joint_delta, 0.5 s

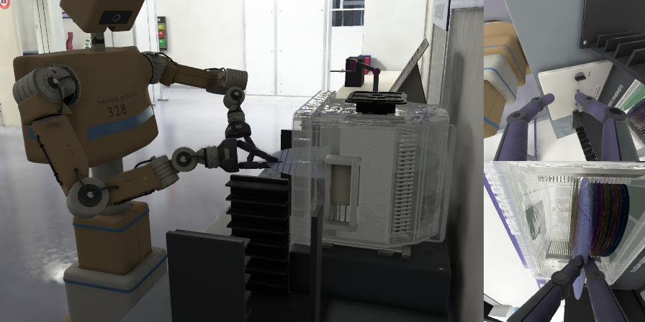R joints 27 14 -52 101 27 -25 -162, 565 -57 1107, 93 36 6, 6 2 -100, 0, tips 0 24 142, 0 35 158. L joints 62 56 -61 120 -72 -11 -38, 380 218 975, 24 -42 -87, 96 0 27, 32, tips 0 25 146, 0 -24 147. Torso joints 572. Base. Camera 885 -1255 1455, -31 91 -29, 95 32 -2

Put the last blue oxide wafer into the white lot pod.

R527491509449476520530500t500537459i500434478 L500500500500500500500501t500500500i500500500 B500500500
